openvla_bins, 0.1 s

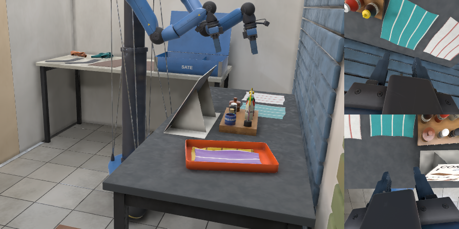R 252 -357 2001, 24 94 25, -13 29 -95, 49. L 446 -343 1981, 21 94 25, 13 -28 95, 49. Base. Camera 568, 4 -96 -29

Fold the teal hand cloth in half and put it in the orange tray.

128 128 128 128 128 128 133 128 128 128 128 128 128 134 136 131 127
